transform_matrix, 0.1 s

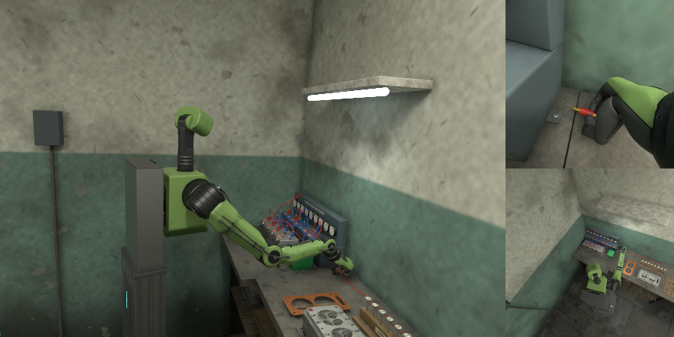R 734 -199 796, 15 26 -95, 88 -48 0, 1, tips 18 33 106, 19 56 107, 6 43 72, -10 40 64. Base. Camera -359 -1203 1513, 50 85 -16, 86 -50 5
matrix: 0.458 0.877 0.146 0.734 0.837 -0.481 0.262 -0.199 0.300 0.002 -0.954 0.796; gripper: 0.001; thumb: 0.018 0.033 0.106; index: 0.019 0.056 0.107; middle: 0.006 0.043 0.072; ring: -0.010 0.040 0.064
base: 0.000 0.000 0.000

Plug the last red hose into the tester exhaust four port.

matrix: 0.459 0.876 0.147 0.734 0.836 -0.482 0.261 -0.199 0.299 0.003 -0.954 0.796; gripper: 0.000; thumb: 0.020 0.058 0.090; index: 0.024 0.033 0.091; middle: 0.006 0.043 0.069; ring: -0.010 0.040 0.061
